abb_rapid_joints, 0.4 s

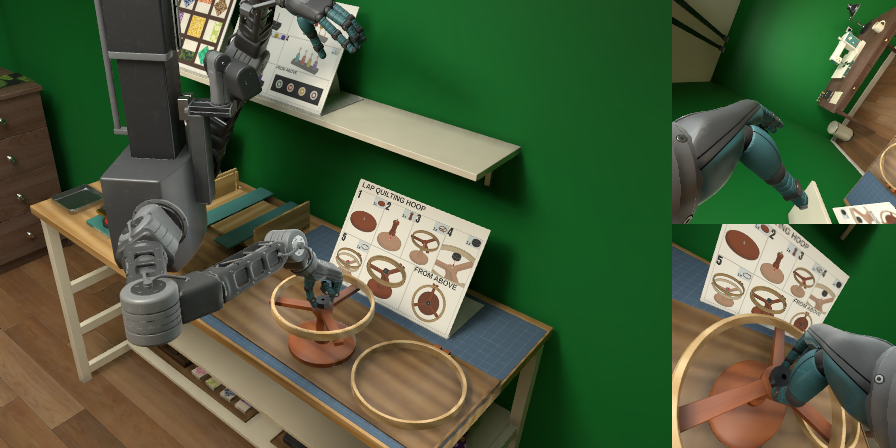R joints 125 72 -122 137 77 -51 35, 424 -185 149, 0 0 -100, 82 57 0, 18, tips 15 24 124, 15 68 125, 7 45 63, -10 43 56. L joints 153 -4 -81 42 101 -80 4, 436 -115 733, 56 4 -83, -58 73 -36, 96, tips 15 12 123, 21 -106 124, 4 -106 125, -13 -107 122. Torso joints 273. Base. Camera 520 -1416 1098, -5 86 -51, 100 7 3
T_ROB_R: MoveAbsJ [124.6,72.1,-122.4,136.9,77.0,-51.2,35.1], vmax, fine, tool0;
T_ROB_R: g_MoveTo 17.7;
T_ROB_R: Set_thumb [14.6,24.2,124.1];
T_ROB_R: Set_index [15.3,68.4,125.4];
T_ROB_R: Set_middle [6.6,45.5,63.2];
T_ROB_R: Set_ring [-9.9,42.7,56.0];
T_ROB_L: MoveAbsJ [152.5,-4.0,-80.6,42.3,101.0,-79.8,4.0], vmax, fine, tool0;
T_ROB_L: g_MoveTo 96.0;
T_ROB_L: Set_thumb [15.0,12.0,123.1];
T_ROB_L: Set_index [21.1,-105.6,124.2];
T_ROB_L: Set_middle [4.0,-106.2,125.3];
T_ROB_L: Set_ring [-12.6,-106.9,121.5];
Set_torso [272.5];
Set_base [0.0,0.0,0.0];

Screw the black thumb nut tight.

T_ROB_R: MoveAbsJ [116.9,60.5,-113.3,140.8,60.9,-79.1,90.7], vmax, fine, tool0;
T_ROB_R: g_MoveTo 2.2;
T_ROB_R: Set_thumb [18.5,44.3,119.1];
T_ROB_R: Set_index [18.0,47.5,118.7];
T_ROB_R: Set_middle [6.6,44.7,63.7];
T_ROB_R: Set_ring [-9.9,42.7,55.9];
T_ROB_L: MoveAbsJ [152.5,-3.8,-80.7,42.8,101.0,-79.7,4.3], vmax, fine, tool0;
Set_torso [273.5];
Set_base [-0.1,0.0,0.0];
